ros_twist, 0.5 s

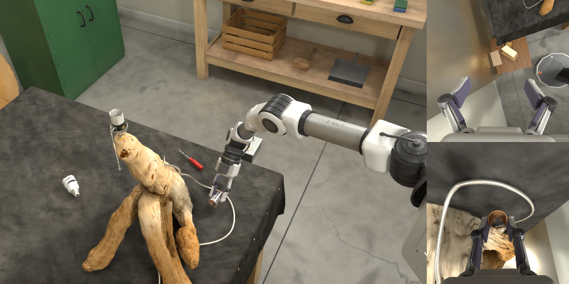R 405 -671 55, 47 39 -79, -64 77 0, 32. L 586 235 695, 39 -19 -90, -85 -45 -27, 96. Camera 710 244 1282, -21 -68 -70, -95 31 -1

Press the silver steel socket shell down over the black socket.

right_twist: {linear: {x: 0.007, y: 0.006, z: 0.113}, angular: {x: -0.01, y: -0.19, z: 0.59}}
right_gripper: {position: 0.000}
left_twist: {linear: {x: 0.000, y: 0.000, z: 0.000}, angular: {x: 0.00, y: 0.00, z: 0.00}}
left_gripper: {position: 0.096}
